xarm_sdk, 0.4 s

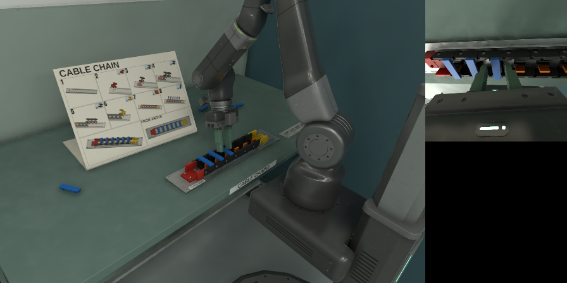R 355 56 46, -32 8 -95, 9 -99 -11, 32. Base. Camera -262 686 593, 63 -59 -52, -65 -76 8
arm.set_servo_cartesian([355.4, 55.7, 46.0, -173.2, 17.7, 7.4])
arm.set_gripper_position(246)
base.move(0.0, 0.0, 0.0)

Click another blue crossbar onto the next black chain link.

arm.set_servo_cartesian([358.9, 54.2, 71.2, -173.3, 17.3, 6.4])
base.move(-0.1, 0.1, 0.0)
